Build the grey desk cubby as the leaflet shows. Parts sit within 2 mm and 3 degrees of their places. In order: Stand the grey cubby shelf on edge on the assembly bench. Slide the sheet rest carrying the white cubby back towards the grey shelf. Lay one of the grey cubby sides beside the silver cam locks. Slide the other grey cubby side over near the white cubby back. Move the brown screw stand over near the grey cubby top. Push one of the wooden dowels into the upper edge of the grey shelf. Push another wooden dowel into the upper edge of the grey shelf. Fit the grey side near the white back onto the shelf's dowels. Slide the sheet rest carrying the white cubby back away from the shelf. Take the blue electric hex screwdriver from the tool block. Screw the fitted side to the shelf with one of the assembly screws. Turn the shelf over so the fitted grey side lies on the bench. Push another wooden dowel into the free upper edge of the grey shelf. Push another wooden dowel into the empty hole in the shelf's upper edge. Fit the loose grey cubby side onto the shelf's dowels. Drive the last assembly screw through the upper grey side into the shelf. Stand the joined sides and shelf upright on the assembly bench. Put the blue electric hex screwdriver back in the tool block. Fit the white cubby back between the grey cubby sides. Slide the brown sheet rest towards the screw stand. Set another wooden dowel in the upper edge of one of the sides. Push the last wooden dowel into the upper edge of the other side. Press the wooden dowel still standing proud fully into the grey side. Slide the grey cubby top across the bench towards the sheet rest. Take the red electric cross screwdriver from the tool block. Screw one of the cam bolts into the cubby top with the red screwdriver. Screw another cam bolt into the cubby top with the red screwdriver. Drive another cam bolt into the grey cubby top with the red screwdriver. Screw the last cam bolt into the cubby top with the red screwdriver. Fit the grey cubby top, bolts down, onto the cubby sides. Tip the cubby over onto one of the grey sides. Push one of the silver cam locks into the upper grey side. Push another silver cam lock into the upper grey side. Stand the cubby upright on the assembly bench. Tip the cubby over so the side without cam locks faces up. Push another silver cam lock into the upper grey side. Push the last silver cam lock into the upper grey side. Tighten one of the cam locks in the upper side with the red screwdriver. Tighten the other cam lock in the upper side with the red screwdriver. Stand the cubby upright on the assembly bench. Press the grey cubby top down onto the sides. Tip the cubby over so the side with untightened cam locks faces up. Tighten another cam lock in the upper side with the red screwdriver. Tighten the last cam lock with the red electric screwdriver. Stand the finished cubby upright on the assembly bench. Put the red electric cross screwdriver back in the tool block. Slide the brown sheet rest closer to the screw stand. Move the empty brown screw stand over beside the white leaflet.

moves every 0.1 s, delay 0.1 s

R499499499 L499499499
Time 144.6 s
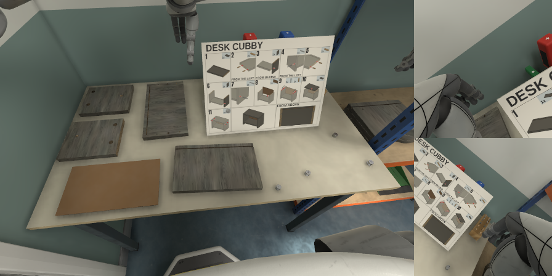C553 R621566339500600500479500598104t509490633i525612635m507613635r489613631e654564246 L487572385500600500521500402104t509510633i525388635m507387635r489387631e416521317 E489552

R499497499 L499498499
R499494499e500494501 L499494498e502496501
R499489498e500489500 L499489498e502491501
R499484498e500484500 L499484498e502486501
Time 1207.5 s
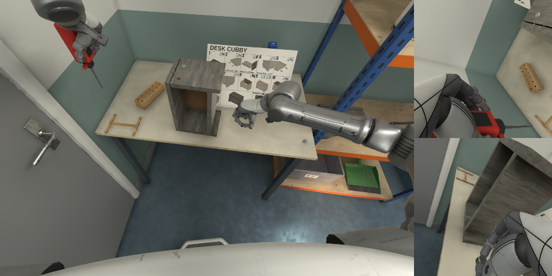C556 R538659374495600494419500558002t518538622i519564623m507548570r489545562e623592302 L413582376447585503488496401036t514476634i526424636m507425635r490426631e382498293 E495556

R504443503495514503500 Lt515449476
R499443503495514502500t500505499r500501500 Lt515449476
R491444504495515501500t500505498e498477515 Lt515449476
R483445504495517499500 Lt515449476
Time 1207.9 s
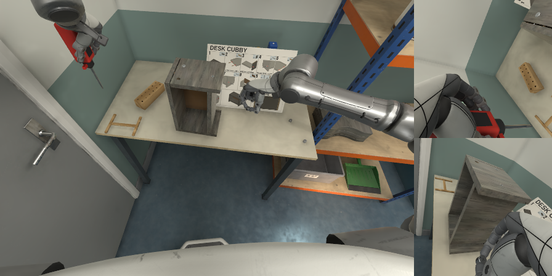C556 R539635376490599489432501573002t518538622i519564623m507548570r489545562e628583303 L413582376447585503488496401036t514476634i526424636m507425635r490426631e382498293 E495556

R476448505495518498500 Lt515449476
R471450505496518497500t500504499 Lt515449476
R466453506497518496500 Lt515449476
R462458507497518496500 Lt515449476
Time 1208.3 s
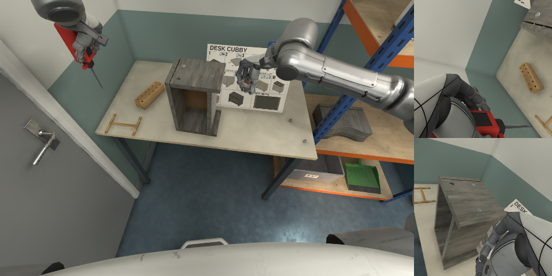C556 R531614378488598485452508588002t518538622i519564623m507548570r489546562e622575313 L413582376447585503488496401036t514476634i526424636m507425635r490426631e382498293 E495556

R456467509499518496500 Lt515449476
R450479512501518495500t500504499 Lt515449476
R447493514503516494500t500504499 Lt515449476
R446504516505514494500t500504499i501496499 Lt515449476
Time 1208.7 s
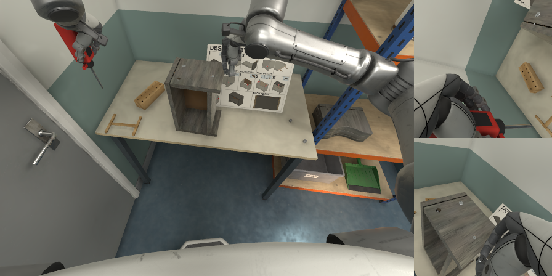C556 R513600382490598486477512597002t518538622i519564623m507548570r489546562e603570328 L413582376447585503488497401036t514476634i526424636m507425635r490426631e382498293 E495556

R447510516506512495500t500504498 Lt515449476
R447512516507512495500t500504498e435502517 Lt515449476
R451512514507511495500t499504498e439500512 Lt515449476
R458511512506510496500t499504499e445500507 Lt515449476
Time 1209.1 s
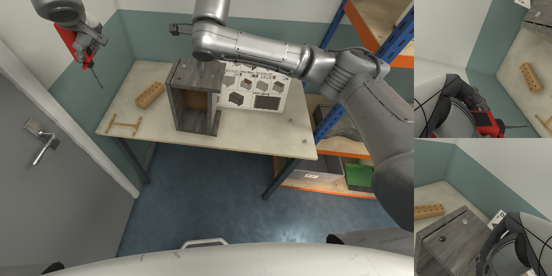C556 R492603390496600494497506600002t518538622i519564624m507548570r489546562e577571337 L413582376447585503488496401036t514476634i526424636m507425635r490426631e382498292 E495556

R469513509504507497500t499504499 Lt515449476
R482516505503504499500t499504499 Lt515449476
R494515502502502500500t499504499 Lt515449476
R501508500t499504499 Lt515449476
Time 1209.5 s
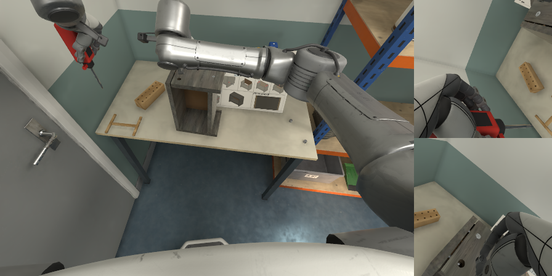C556 R478608394500600499508501600002t518538622i519564624m507548570r489546562e560571339 L413582376447585503488497401036t514476634i526424636m507425635r490426631e383498292 E495556

Rt499504499 Lt515449476
Rt499504499 Lt515449476
Rt499504499 Lt515449476
Rt499504499 Lt515449476
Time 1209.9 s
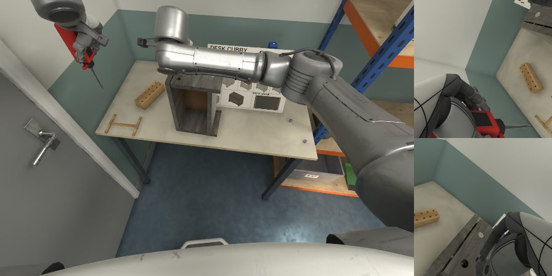C556 R477611394500600500509500600002t518538622i519564624m507548570r489546562e559573338 L413582376447585503488497401036t514476634i526424636m507425635r490426631e382498292 E495556

Rt499504499 Lt515449476
R503499499t499504499 Lt515449476
Rt499504499 Lt515449476
Rt499505498i500495498 Lt515449476
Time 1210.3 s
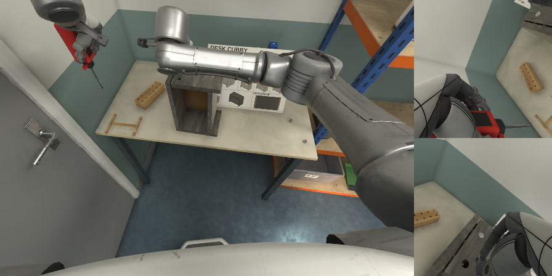C556 R478611395500600500508500600002t518538622i519564624m507548570r489546562e560573338 L413582376447585503488497401036t514476634i526424636m507425635r490426631e382498292 E495556

Rt499505498 Lt515449476
R501499498t500505498 Lt515449476
R500500498t500505499 Lt515449476
R496505499t500505499 Lt515449476
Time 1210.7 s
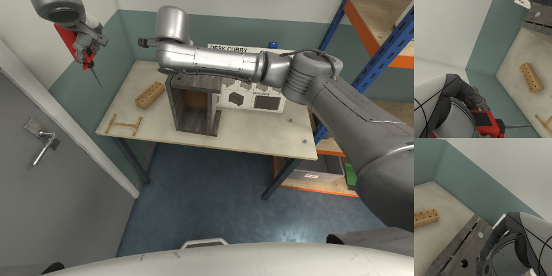C556 R478611395500600500508500600002t518538622i519564624m507548570r489546562e560573338 L413582376447585503488497401036t514476634i526424636m507425635r490426631e382498292 E495556

R493511499t500505499 Lt515449476
R493513499t499505499 Lt515449476
R495511499t499505499 Lt515449476
R498508499t499505498i501495498 Lt515449476
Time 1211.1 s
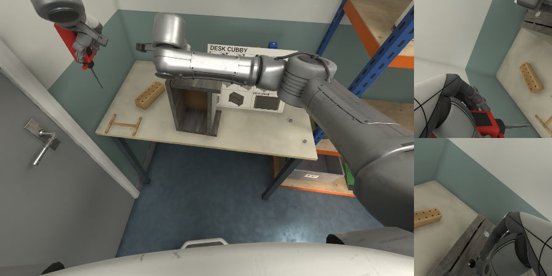C556 R475615395500600500508500600002t518538622i519564624m507548570r489546562e557575338 L413582376447585503488497401036t514476634i526424636m507425635r490426631e382498292 E495556

R500506498t499505498 Lt515449476
R501503498t499505498 Lt515449476
Rt499504499 Lt515449476
Rt499504499 Lt515449476
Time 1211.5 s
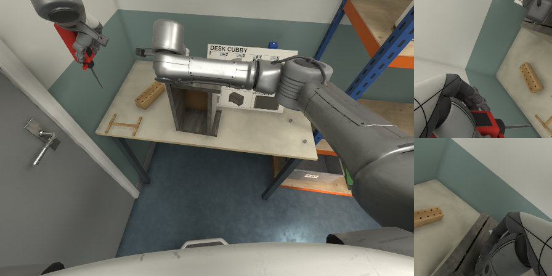C556 R474618395500600500508500600001t518538622i519564624m507548570r489546562e556576337 L413582376447585503488497401036t514476634i526424636m507425635r490426631e382498292 E495556

Rt499505499 Lt515449476
R502499499t499505499 Lt515449476
R502500499t499505498 Lt515449476
R503500500t499505498 Lt515449476
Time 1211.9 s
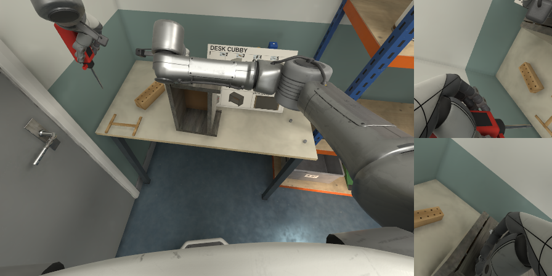C556 R474618395500600500508500600002t518538622i519564624m507548570r489546562e556576337 L413582376447585503488497401036t514476634i526424636m507425635r490426631e382498292 E495556

R503501499t499505498 Lt515449476
R502501499t499504499 Lt515449476
R501501498t499504499 Lt515449476
R501501499t499504499 Lt515449476
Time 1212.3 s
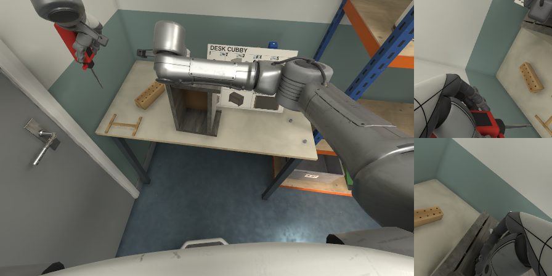C556 R475619395500600500508500600001t518538622i519564624m507548570r489546562e556577337 L413582376447585503488497401036t514476634i526424636m507425635r490426631e382498292 E495556

Rt499505499 Lt515449476
R502501499t499505498 Lt515449476
Rt499505498 Lt515449476
Rt499505498 Lt515449476
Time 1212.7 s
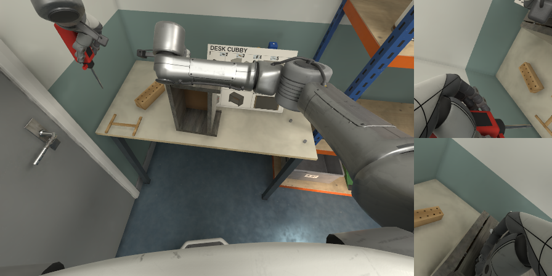C556 R474619395500600501508499600002t518538622i519563623m507548570r489546562e556577337 L413582376447585503488497401036t514476634i526424636m507425635r490426631e382498293 E495556

Rt499505499 Lt515449476
R501501498t499505499 Lt515449476
R502499499t499505499 Lt515449476
Rt499505499 Lt515449476
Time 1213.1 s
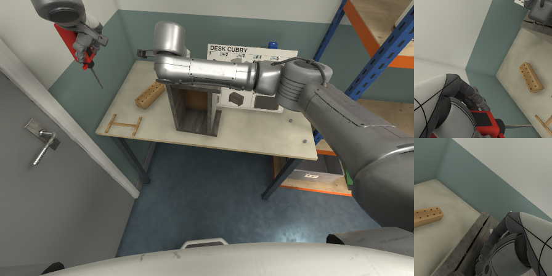C556 R474619395500600501508499600002t518538622i519563623m507548570r489546562e556577337 L413582376447585503488497401036t514476634i526424636m507425635r490426631e382498293 E495556

Rt499505498 Lt515449476
Rt499505498 Lt515449476
Rt499505498 Lt515449476
Rt499505499 Lt515449476
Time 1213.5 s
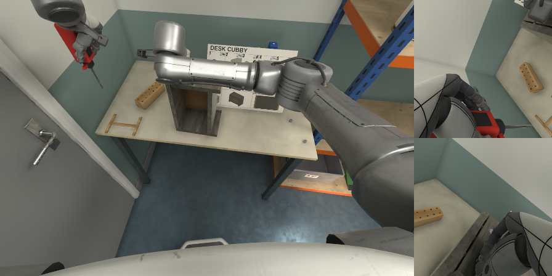C556 R475619395500600500508500600002t518538622i519563623m507548570r489546562e557577337 L413582376447585503488497401036t514476634i526424636m507425635r490426631e382498293 E495556

Rt499505499 Lt515449476
Rt499505499 Lt515449476
Rt499505499 Lt515449476
Rt499502499i500498499 Lt515449476
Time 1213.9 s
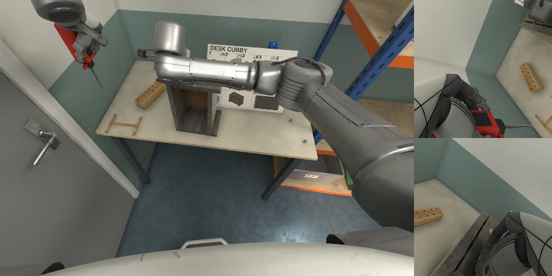C556 R475619395500600500508500600002t518538622i519563623m507548570r489546562e557577337 L413582376447585503488497401036t514476634i526424636m507425635r490426631e382498293 E495556

Rt500500499i500500501 Lt515449476
Rt500499500i500501500 Lt515449476
Ri500501500 Lt515449476
Rt500499500i500502500 Lt515449476
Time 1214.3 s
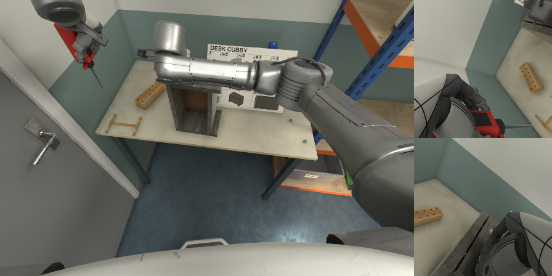C556 R475619395500600500508500600003t517536622i519564624m507548570r489546562e557577337 L413582376447585503488497401036t514476634i526424636m507425635r490426631e382498293 E495556

Rt500498500i500502500 Lt515449476
Rt499496500i499505500 Lt515449476
Ri499505500 Lt515449476
Rt500498500i499505500 Lt515449476
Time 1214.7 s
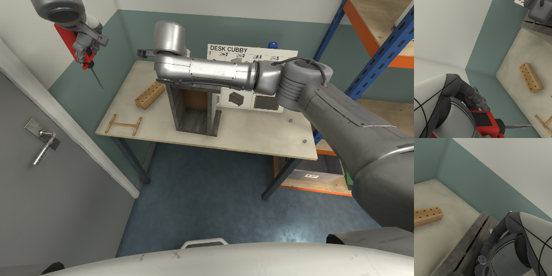C556 R475619395500600500508500600006t517534622i519566623m507548570r489546562e557577337 L413582376447585503488497401036t514476634i526424636m507425635r490426631e382498292 E495556

Lt515449476
Ri500502501 Lt515449476
Lt515449476
Lt515449476
